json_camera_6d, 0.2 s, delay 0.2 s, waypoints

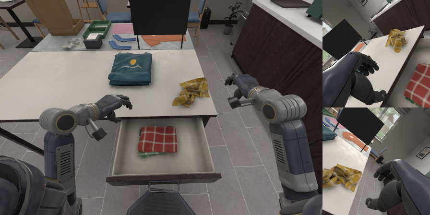R 290 -71 574, -2 17 98, -4 -98 17, 52, tips 15 13 125, 21 81 125, 4 80 125, -13 81 122, -28 83 109. L -155 24 563, 20 36 91, -55 81 -20, 51, tips 15 -13 124, 21 -80 126, 4 -80 126, -12 -81 122, -28 -83 109. Base. Head 5 52. Camera 1430, 0 -62 -79
{"right": {"position": [0.290, -0.071, 0.574], "rotation": [-0.999, 0.039, -0.030, -0.043, -0.984, 0.173], "gripper": 0.052, "thumb": [0.015, 0.013, 0.125], "index": [0.021, 0.081, 0.125], "middle": [0.004, 0.080, 0.125], "ring": [-0.013, 0.081, 0.122], "little": [-0.028, 0.083, 0.109]}, "left": {"position": [-0.155, 0.024, 0.563], "rotation": [0.815, 0.458, -0.356, -0.545, 0.813, -0.203], "gripper": 0.051, "thumb": [0.015, -0.013, 0.124], "index": [0.021, -0.080, 0.126], "middle": [0.004, -0.080, 0.126], "ring": [-0.012, -0.081, 0.122], "little": [-0.028, -0.083, 0.109]}, "base": [0.000, 0.000, 0.000], "head": [0.087, 0.907]}

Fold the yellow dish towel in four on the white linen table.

{"right": {"position": [0.291, -0.071, 0.574], "rotation": [-0.999, 0.041, -0.028, -0.045, -0.982, 0.182], "gripper": 0.053, "thumb": [0.016, 0.013, 0.124], "index": [0.021, 0.080, 0.125], "middle": [0.004, 0.080, 0.125], "ring": [-0.013, 0.083, 0.122], "little": [-0.027, 0.083, 0.109]}, "left": {"position": [-0.155, 0.024, 0.562], "rotation": [0.815, 0.457, -0.355, -0.545, 0.813, -0.204], "gripper": 0.051, "thumb": [0.015, -0.014, 0.124], "index": [0.021, -0.080, 0.126], "middle": [0.004, -0.080, 0.126], "ring": [-0.012, -0.081, 0.122], "little": [-0.027, -0.082, 0.109]}, "base": [0.040, -0.107, 0.100], "head": [0.086, 0.907]}
